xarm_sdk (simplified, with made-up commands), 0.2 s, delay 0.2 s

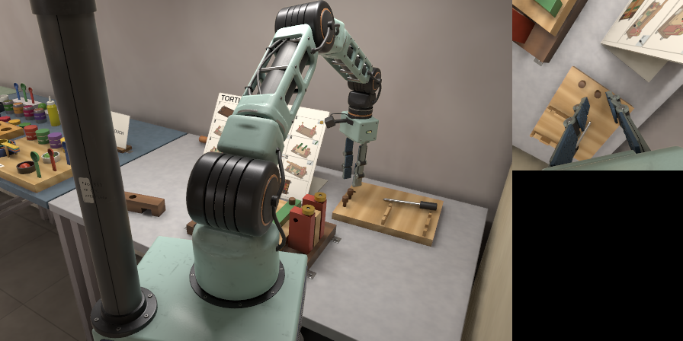R 624 -191 950, 0 0 -100, 84 54 0, 40. Base. Camera -458 -131 1500, 87 18 -45, 20 -98 0
arm.set_servo_cartesian([623.9, -190.5, 950.0, 179.8, -0.2, 122.8])
arm.set_gripper_position(248)
base.move(0.0, 0.0, 0.0)

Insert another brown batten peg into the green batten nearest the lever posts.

arm.set_servo_cartesian([624.0, -190.2, 911.1, 179.8, -0.1, 122.8])
